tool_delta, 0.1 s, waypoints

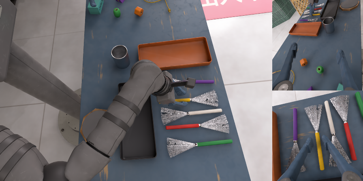R 107 653 219, 50 86 2, 4 0 -100, 28. L -187 520 649, 48 56 -68, -86 44 -25, 124. Camera 1484, -10 93 37, 99 11 0

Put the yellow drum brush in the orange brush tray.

R492500513500500500500 L500500500
